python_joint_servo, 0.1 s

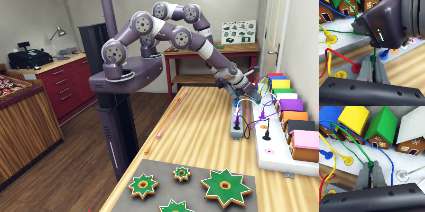R joints -25 53 50 32 143 1 37, 646 86 922, 64 31 -71, 43 -90 -1, 11. L joints 0 35 53 78 133 34 16, 543 103 916, 58 -40 -71, -57 -82 0, 11. Torso joints 802. Base. Camera 543 -915 1359, -36 83 -43, 93 34 -11
right.servo_j([-0.435, 0.926, 0.876, 0.566, 2.488, 0.020, 0.650])
right.gripper.move(0.011)
left.servo_j([0.007, 0.604, 0.920, 1.361, 2.317, 0.585, 0.272])
left.gripper.move(0.011)
torso.move(0.802)
base.move(0.000, 0.000, 0.000)

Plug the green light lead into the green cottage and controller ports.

right.servo_j([-0.434, 0.977, 0.877, 0.518, 2.488, 0.021, 0.649])
right.gripper.move(0.000)
left.servo_j([0.008, 0.659, 0.897, 1.349, 2.330, 0.590, 0.255])
left.gripper.move(0.000)
torso.move(0.806)
